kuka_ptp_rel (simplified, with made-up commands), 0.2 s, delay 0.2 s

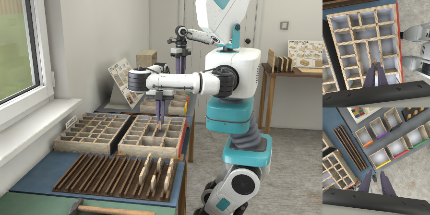R joints 120 72 -101 106 -76 104 62, 400 -379 239, 0 0 -100, -45 -89 0, 30. L joints 92 25 -94 113 -89 87 10, 366 55 102, -1 1 -100, -98 -20 0, 9. Torso joints 327. Base. Camera -151 1438 666, 33 -89 -32, -94 -35 0

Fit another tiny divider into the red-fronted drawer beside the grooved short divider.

L: PTP_REL {A1 -0.52, A2 -8.18, A3 0.15, A4 -9.86, A5 -0.02, A6 0.09, A7 -1.67}
L: GRIP(0.0)
